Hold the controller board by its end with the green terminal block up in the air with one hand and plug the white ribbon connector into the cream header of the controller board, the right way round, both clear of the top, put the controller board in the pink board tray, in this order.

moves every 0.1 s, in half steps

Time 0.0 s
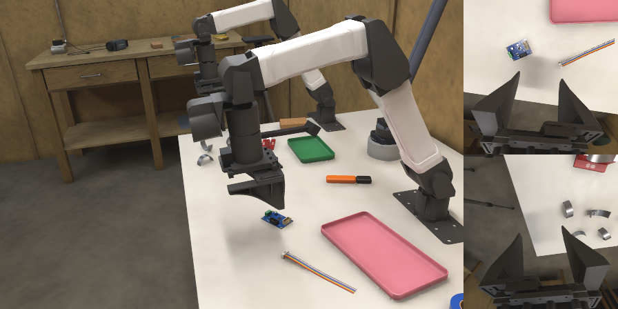C525 R490603565503600500517499401075 L514605419501600501517500401075

R500500500500500500494 L500500500500500500493
R506504466496496502500 L499504497504508509500
R512510414490492508490 L498512492507522523491
R521512375487488511500 L500516488510532534500
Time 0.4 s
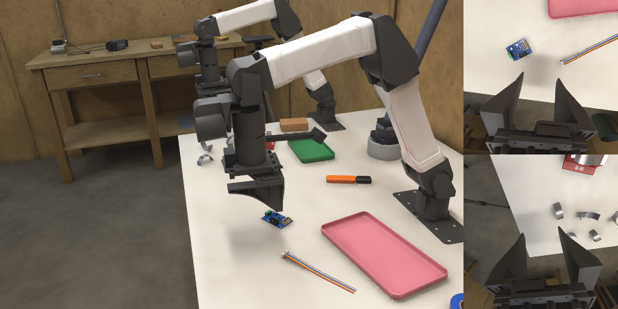C525 R491605555500600496520496402063 L514606418492600504507505400061

R525512364483486513494 L500514488511534539493
R525512364483486513500 L498514487511534539500
R526514366484486511493 L498516487511536539494
R524514363484484511500 L498518487511536539500
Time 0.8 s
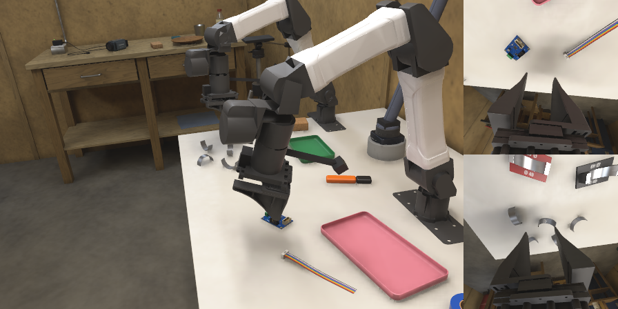C525 R496608527492598484530487406050 L514610416469593517480511403048

R522512362484484511494 L499516490512536538493
R522514362484486511500 L499514490512534538500
R520516361486486512494 L499514490511534539493
R521516363486486512500 L501514491511534539500
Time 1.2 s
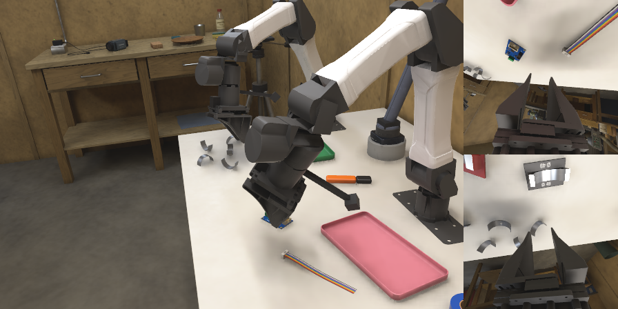C525 R500610500486595473541481411038 L514613414453581534455511411034

R519516362484486511494 L502518489512536538495
R520516361484486511500 L504520486514534536500
R519516358486484512494 L505520484513530533500
R523516360486484512500 L505528475509524528500
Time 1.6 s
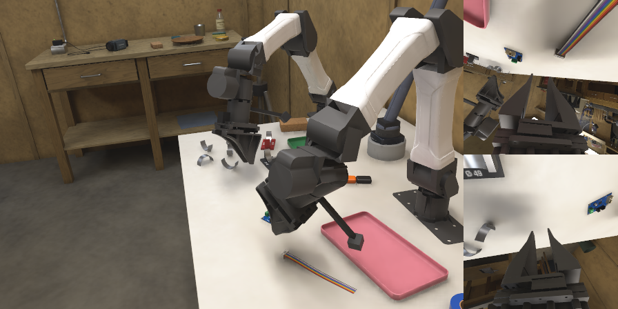C525 R504613473482590462552476418026 L515617411445565552434505425029

R525516361485486510495 L504536463506518522500
R529520369487486511500 L502532466505512515500
R532528375488486509500 L500516481
R530538395490488508500
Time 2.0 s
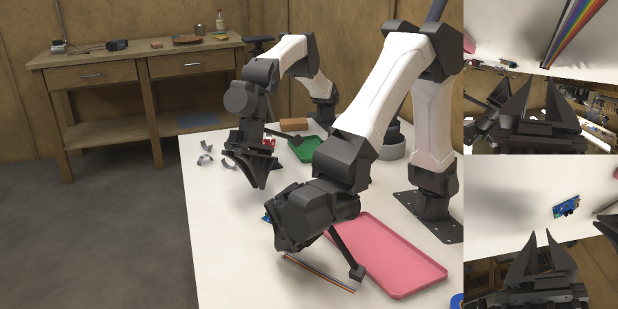C525 R509616447479584450561471426021 L516622405444560558429501430029

R519546421490490508500
R512542453494492506500
R506524478
hold
